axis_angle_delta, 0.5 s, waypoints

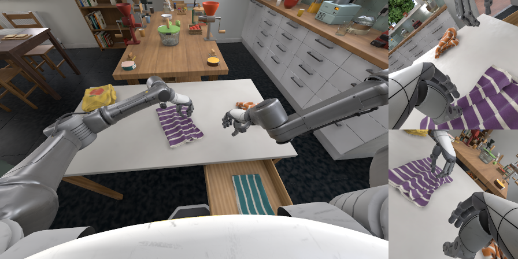R 488 -210 915, -1 1 -100, 93 35 0, 39, tips 14 23 134, 25 78 135, 6 79 135, -11 79 131. L 646 -1 870, 1 -3 -100, -21 98 -3, 16, tips 16 -35 135, 24 -67 135, 7 -67 135, -12 -67 132. Base. Camera 130 -8 1413, 60 -5 -80, -9 -100 0

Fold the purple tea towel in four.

right position: 0.0 0.0 0.0; gripper: 4.0; thumb: 0.0 -0.1 0.0; index: 0.0 0.0 0.0; middle: 0.0 -0.1 0.0; ring: 0.0 0.0 0.0
left position: -5.5 -0.9 -0.6; rotation: 0.11 -0.06 0.99 0.7; gripper: 1.6; thumb: 0.0 0.0 0.0; index: 0.0 0.0 0.0; middle: 0.0 0.0 0.0; ring: 0.0 0.0 0.0
base: 0.0 0.0 0.0
